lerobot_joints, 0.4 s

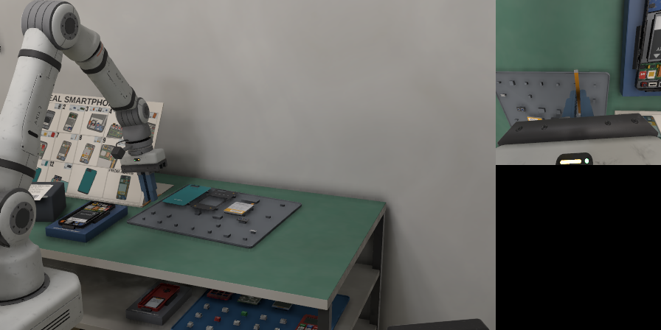R joints 1 25 113 -15 42 10, 543 -48 877, 1 -18 -98, 0 98 -18, 7. Torso joints 432. Base. Camera -952 -995 1539, 87 39 -31, 41 -91 -1
{"j1.pos": 1.0, "j2.pos": 25.4, "j3.pos": 112.9, "j4.pos": -15.2, "j5.pos": 42.0, "j6.pos": 10.1, "grip.pos": 6, "t1.pos": 432.4, "forward.pos": 0.0, "left.pos": 0.0, "turn_left.pos": 0.0}

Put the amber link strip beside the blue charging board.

{"j1.pos": -11.3, "j2.pos": 20.4, "j3.pos": 122.0, "j4.pos": -19.1, "j5.pos": 41.5, "j6.pos": 24.9, "grip.pos": 7, "t1.pos": 432.4, "forward.pos": 0.1, "left.pos": 0.0, "turn_left.pos": 0.0}
